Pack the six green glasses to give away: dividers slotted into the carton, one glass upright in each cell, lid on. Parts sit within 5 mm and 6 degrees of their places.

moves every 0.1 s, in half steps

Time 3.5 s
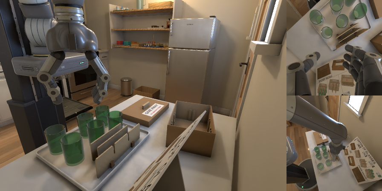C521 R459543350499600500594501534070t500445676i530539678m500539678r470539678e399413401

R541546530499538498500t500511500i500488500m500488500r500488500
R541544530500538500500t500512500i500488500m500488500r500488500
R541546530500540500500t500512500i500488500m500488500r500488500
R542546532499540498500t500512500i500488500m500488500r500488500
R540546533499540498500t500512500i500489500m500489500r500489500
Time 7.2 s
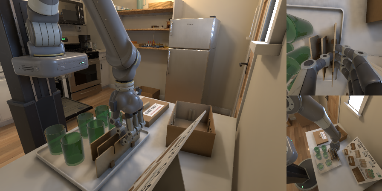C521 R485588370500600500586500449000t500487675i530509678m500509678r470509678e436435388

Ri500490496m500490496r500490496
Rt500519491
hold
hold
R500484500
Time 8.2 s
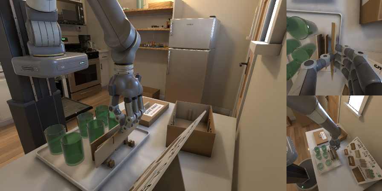C521 R485573370500600500586500449000t500488675i530509678m500510678r470509678e428426394

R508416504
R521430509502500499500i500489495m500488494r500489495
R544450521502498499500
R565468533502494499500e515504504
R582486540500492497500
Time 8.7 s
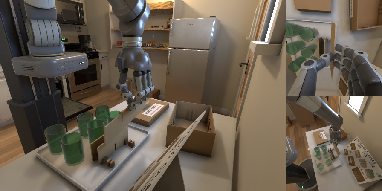C521 R497555376502600500587499451000t500488675i530509678m500509678r470509678e426422400

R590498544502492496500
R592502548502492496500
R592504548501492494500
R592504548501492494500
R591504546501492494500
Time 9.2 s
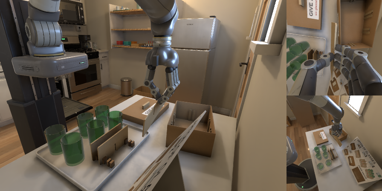C521 R520556388505600502591497458000t500488675i530509678m500509678r470509678e438428401

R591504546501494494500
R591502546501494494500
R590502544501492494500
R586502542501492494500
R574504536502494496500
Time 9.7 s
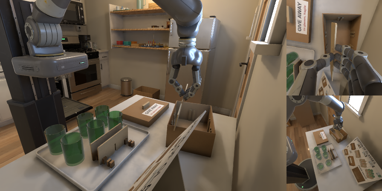C521 R545557400508600504593494464000t500488675i530509678m500509678r470509678e453439404

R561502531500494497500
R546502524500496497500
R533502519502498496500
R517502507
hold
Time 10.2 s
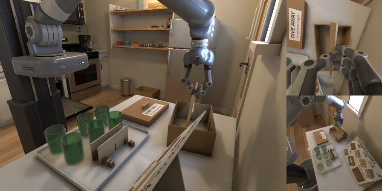C521 R556557406509599505594493467000t500488675i530510678m500510678r470508677e460446407

hold
hold
R501502504502494506500
R503506508504490512500
R503510508504492509500
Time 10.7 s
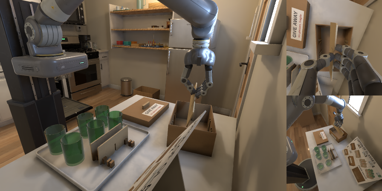C521 R556558407505600506595497470000t500488675i530510678m500510678r470508677e463449407

R501510504
R498512501500500500500
R500518500
R499520498498500501500
R499516496496500501500
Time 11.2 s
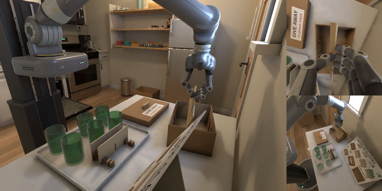C521 R556562407503600507596499472000t500488675i530510678m500510678r470508677e464452407

R499510498
R500510500498500501500
R500514500497500502500t500517492i500488495r500491497
R501516502494500502500e507510503
R501520504e508512501
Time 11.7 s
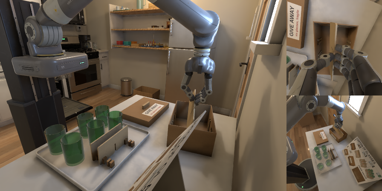C521 R557566407502600503596499472000t500488675i530509678m500510678r470509678e466454408

R501528504496500501500i500489495r500490495
R501534504494500502500
R501540504i500492497m500486494
R501544502r500494497
R500546500t500511494m500491496r500497499
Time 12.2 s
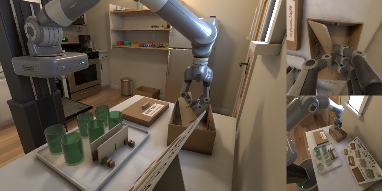C521 R557576408501600500596499472000t500494673i530505677m500509677r470501674e469459409

R500546500
R500546500t500512494i500493496m500489496r500498500
R500538500t500507497i500498499m500491497r500501501
R499532498t500508497m500489496r500500501
R500524500t500510495i500499500m500487495r500499500
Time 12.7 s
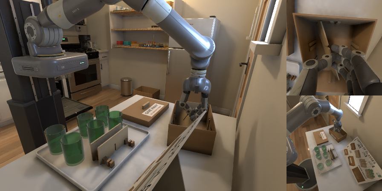C521 R557587408501600500596499472000t500495672i530500674m500511679r470500675e472466409

R500518500t500511494m500486494r500498499
Rt500512494i500497499m500484494r500499500
hold
R496510501
hold
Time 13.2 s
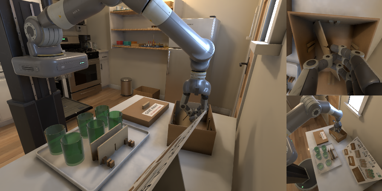C521 R557588408501600499596499472000t500497671i530497673m500513680r470495672e473466409

hold
R497506500
R497502500
R497496500
R497492500
R497488500t500511494r500501501
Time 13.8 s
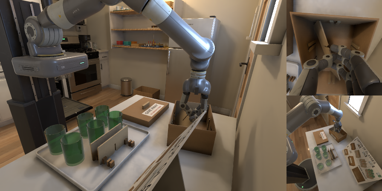C521 R557587408501600500596499472000t500497672i530497673m500513680r470496673e472466409

R498486501i500499500m500482493
R502488503502492506500
R503492505504482512500
R503498505503480515500t500512494
R503500505502480513500
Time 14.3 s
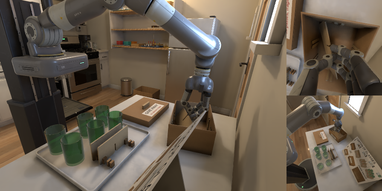C521 R557585409492600501598508484000t500497672i530496673m500513680r470496673e474469410

R502500506502478513500
R503500508500478514500t500507497i500503502m500485495r500502502
R503502505500480514500t500500499i500506503m500489497r500505503
R503502508499482513500t500495502i500508504m500493498r500508504
R501500504499488508500t500494502i500507503m500494498
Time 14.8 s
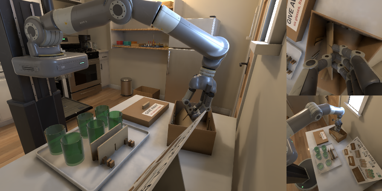C521 R558585411480598499598520503000t500493674i530502677m500512680r470502677e479480415

Rt500497501r500504501
Ri500502500
R499500498m500496498
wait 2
R500500500t500499500i500501500m500497498r500501500
R500502500t500494501i500505501m500502499r500506501
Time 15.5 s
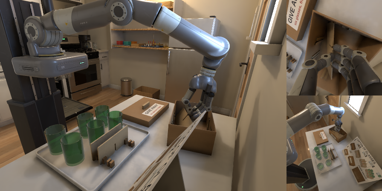C521 R557585411479598499598521503000t500490674i530506677m500511679r470505677e480481416

R497504500501500502500t500490501i500510501m500507499r500511501
R497506500t500489501i500511501m500508500r500511501
R494510499m500506500
R493514500500500503500t500496500r500504500
R493514500t500499500
